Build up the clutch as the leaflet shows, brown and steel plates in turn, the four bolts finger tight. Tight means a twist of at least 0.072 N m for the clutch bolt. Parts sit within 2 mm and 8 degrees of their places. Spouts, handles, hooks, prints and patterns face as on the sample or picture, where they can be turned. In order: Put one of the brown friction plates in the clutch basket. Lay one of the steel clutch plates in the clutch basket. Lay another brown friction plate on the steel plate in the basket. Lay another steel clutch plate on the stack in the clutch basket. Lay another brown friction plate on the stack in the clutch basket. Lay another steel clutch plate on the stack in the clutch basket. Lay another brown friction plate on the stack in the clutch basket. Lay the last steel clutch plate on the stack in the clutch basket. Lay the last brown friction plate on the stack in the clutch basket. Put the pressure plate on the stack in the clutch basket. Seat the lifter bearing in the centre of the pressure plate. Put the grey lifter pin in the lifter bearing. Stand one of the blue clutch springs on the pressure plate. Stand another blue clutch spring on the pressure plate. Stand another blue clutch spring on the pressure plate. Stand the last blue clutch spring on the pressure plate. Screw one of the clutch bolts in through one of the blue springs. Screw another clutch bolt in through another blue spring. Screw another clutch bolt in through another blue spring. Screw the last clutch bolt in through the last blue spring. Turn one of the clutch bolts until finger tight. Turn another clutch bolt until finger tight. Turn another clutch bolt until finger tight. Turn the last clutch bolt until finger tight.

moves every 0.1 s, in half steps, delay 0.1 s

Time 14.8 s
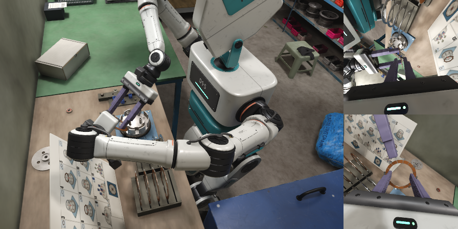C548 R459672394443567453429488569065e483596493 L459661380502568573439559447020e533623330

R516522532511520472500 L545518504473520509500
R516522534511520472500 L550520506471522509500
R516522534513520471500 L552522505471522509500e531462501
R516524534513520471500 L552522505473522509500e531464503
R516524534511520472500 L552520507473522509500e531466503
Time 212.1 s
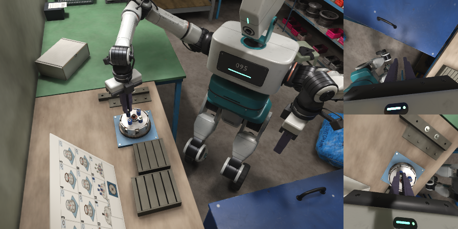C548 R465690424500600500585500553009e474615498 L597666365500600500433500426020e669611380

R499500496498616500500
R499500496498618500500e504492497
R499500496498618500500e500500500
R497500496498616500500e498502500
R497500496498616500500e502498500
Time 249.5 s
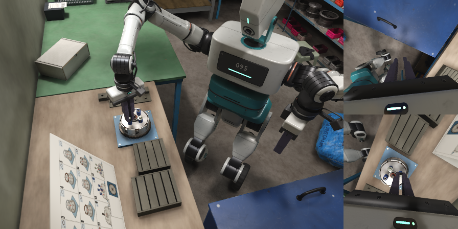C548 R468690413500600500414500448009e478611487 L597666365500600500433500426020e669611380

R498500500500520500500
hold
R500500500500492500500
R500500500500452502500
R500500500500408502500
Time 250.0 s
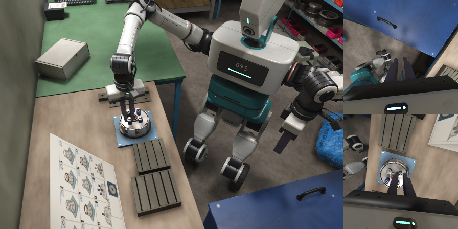C548 R468690413500600500409500458016e479611486 L597666365500600500433500426020e669611380

R500500500500390500500e483524505
R500500502500386500500
R500500502500386500500
R500500500500386500500e488520502
R500500498500388500500
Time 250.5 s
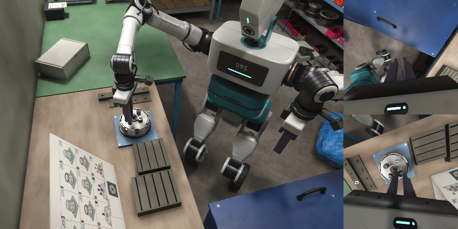C548 R468690413500600500492500400016e475615488 L597666365500600500433500426020e669611380

R500500500500388500500
R500500500500386500500e490518502
R500500500500386500500
R500500500500386500500
R500500500500386500500e492516501
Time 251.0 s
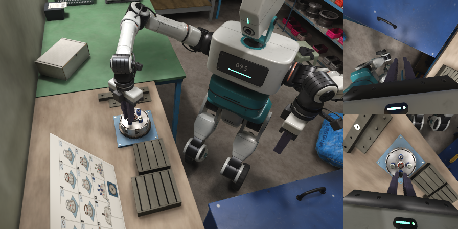C548 R468690413500600500585500447016e473620488 L597666365500600500433500426020e669611380

R500500500500386500500
R500500500500388500500
R500500500500388500500
R500500500500386500500
R500500500500386500500
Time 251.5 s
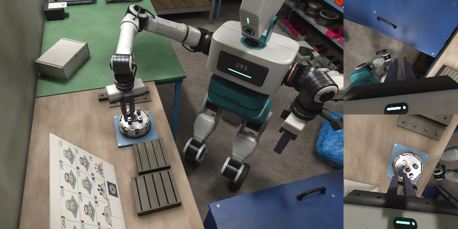C548 R468690413500600500586500550016e471623488 L597666365500600500433500426020e669611380

R500500500500386500500e502494500
R500502500500386500500
R500500500500386500500
R500500500500388500500e502496500
R500500500500388500500
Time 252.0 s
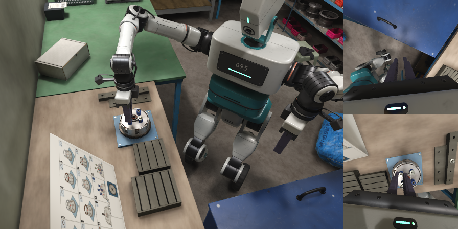C548 R468690413500600500495500600016e471623488 L597666365500600500433500426020e669611380

R500500500500386502500
R500500500500394502484
R500500500500434500500
hold
hold
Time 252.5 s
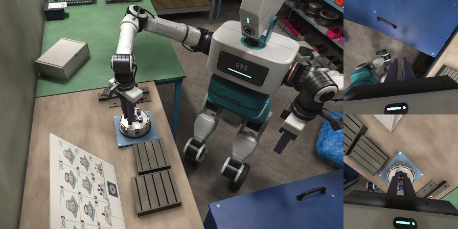C548 R468690413500600500423500563009e471624488 L597666365500600500433500426020e669611380

hold
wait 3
R500500500500548500500e502500498
R500500500500596500500
R500500500500612500500
R500500500500614500500e506486499
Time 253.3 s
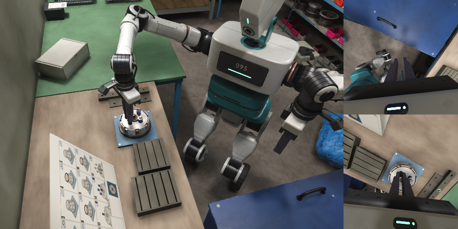C548 R468690413500600500450500587009e471623488 L597666365500600500433500426020e669611380

R500500500500614500500
R500500500500612500500e506488499
R500500500500612500500
R500500498500614500500
R500500498500614500500e508486499
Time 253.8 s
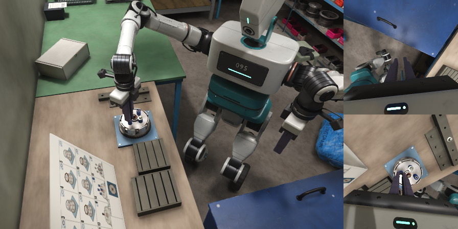C548 R468690413500600500554500584009e473619488 L597666365500600500433500426020e669611380

R500500498498614500500
R500500498498614500500
R500500498498614500500
R500500498500612500500e511484496
R498500498500612500500e502498498
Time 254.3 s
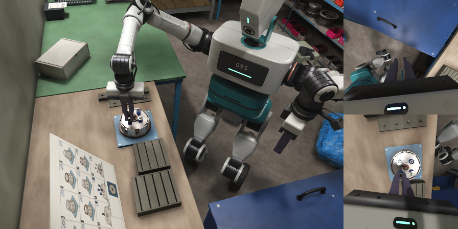C548 R468690413500600500600500491009e476614487 L597666365500600500433500426020e669611380

R498500498500614502500e500500500
R498500498500614502500e498504500
R498500498498614502500
R498500498498614500500e500500502
R498500498500614500500e498502500
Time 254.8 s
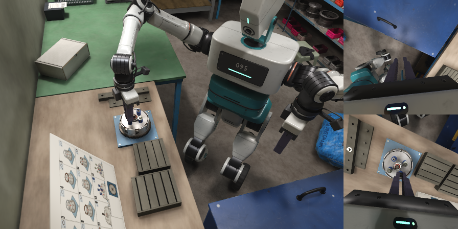C548 R468691413500600500538500408009e477613487 L597666365500600500433500426020e669611380

R498500498500614500500e496504499
R498500498500614502500e500500500
R496500501500612502500e498504500
R498500500500612500500
R498500500500606500510e508490499
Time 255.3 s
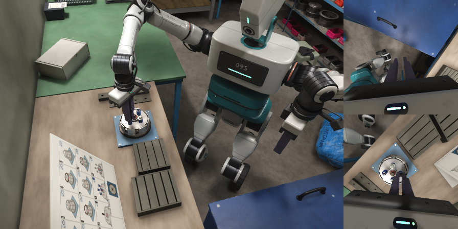C548 R468691413500600500436500423009e477613487 L597666365500600500433500426020e669611380

R498500500500566500507
R498500500500522500500
hold
hold
hold
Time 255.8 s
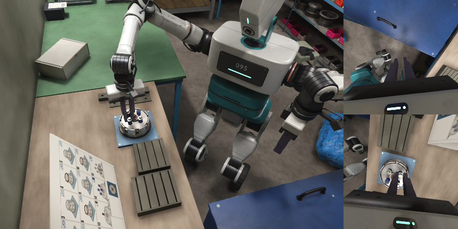C548 R468691413500600500406500465016e478612487 L597666365500600500433500426020e669611380

R500500500500492500500
R500500500500452500500
R500500500500408500500
R500502500500390500500e486520502
R500500500500388502500
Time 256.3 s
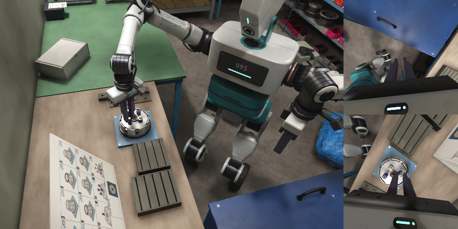C548 R468691413500600500433500426016e477613487 L597666365500600500433500426020e669611380

R500500500500386502500e487520504
R502500500500386500500
R500502502500388500500
R500500500500386500500e490518502
R500500500502386500500
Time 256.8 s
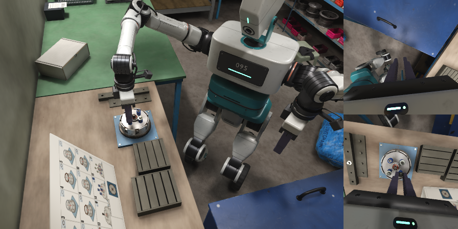C548 R468691413499600500534500406016e473618488 L597666365500600500433500426020e669611380

R498500500500388500500
R500500500500386500500e492518501
R500500500500386500500
R500500500500386500500
R500500500500386500500
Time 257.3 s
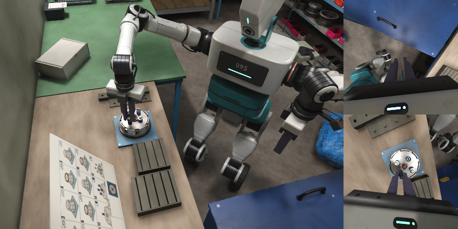C548 R468691413500600500599500487016e471623488 L597666365500600500433500426020e669611380

R500500500500388500500
R500500500500388500500
R500500500500386500500e504492497
R500500500502386500500
R502498500500386500500
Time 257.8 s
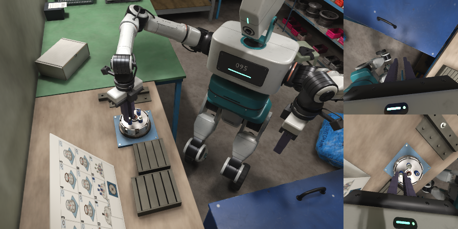C548 R468691413500600500557500582016e471623488 L597666365500600500433500426020e669611380

R500500500500386500500e500498500
R498502500500386500500
R500500500500386500500
R500500500500388500500e502498498
R500500500500396500484
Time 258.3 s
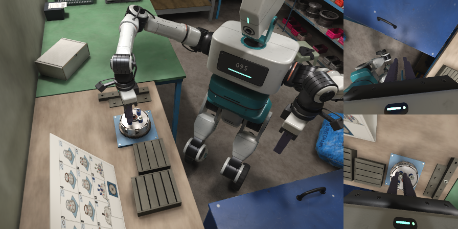C548 R468691413500600500453500588016e471623488 L597666365500600500433500426020e669611380

R500500500500434502500
hold
hold
R500500500502500500500
hold
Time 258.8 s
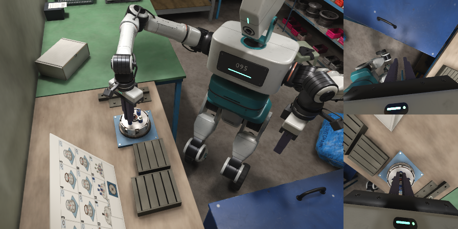C548 R468691413500600500423500563009e471623488 L597666365500600500433500426020e669611380

R500500500500500500500
hold
hold
R500500500500548500500
R500500500500598500500
R500500500500612500500
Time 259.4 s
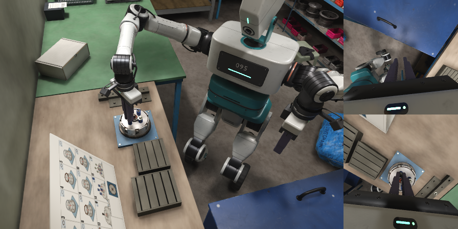C548 R468691413500600500441500581009e472622488 L597666365500600500433500426020e669611380

R500500500500612500500e506488499
R500500500500614500500
R500500500500614500500
R500500500500614500500e508486501
R500500498500614500500
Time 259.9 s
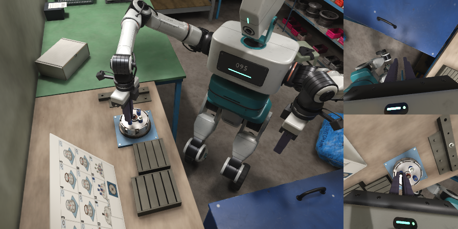C548 R468691413500600500544500590009e474618488 L597666365500600500433500426020e669611380

R500500498500614500500
R500500498498614502500e510484498
R500500498498612502500
R500500498500612500500e504494499
R500500498500614500500e502498500
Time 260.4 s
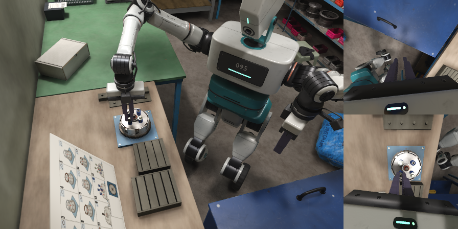C548 R468691413500600500600500502009e477613487 L597666365500600500433500426020e669611380

R498500498498614500500e498502502
R498500498498614500500e500498502
R498500498500614500500e498502500
R498500498500614502500e500500498
R498500498500614502500e498502500
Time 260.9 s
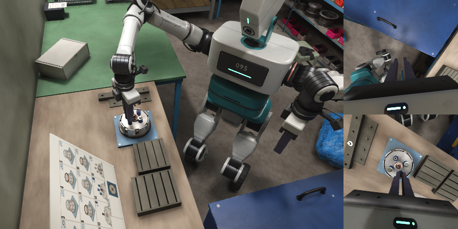C548 R468691413500600500548500412009e477613487 L597666365500600500433500426020e669611380

R498500498500612502500e500500500
R498500498500612500500e498502500
R498500498500614500500e502498500
R498500500500614502500e500500502
R498500500500614502500e500500502
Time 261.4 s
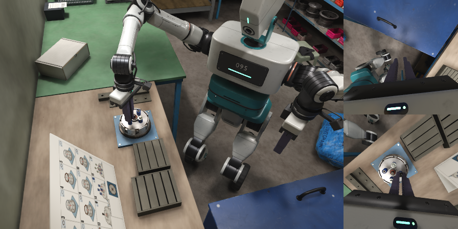C548 R468691413500600500444500417009e477613487 L597666365500600500433500426020e669611380

R498500500500606500510
R498500500500566500507
hold
hold
R500500500500492500500
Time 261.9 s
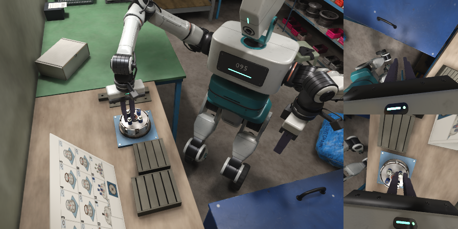C548 R468691413500600500406500465016e478612486 L597666365500600500433500426020e669611380

R500500500500452500500
R500500500500408500500e487520504
R500500500500390500500
R500502500500386500500
R500500500500386500500e487520504
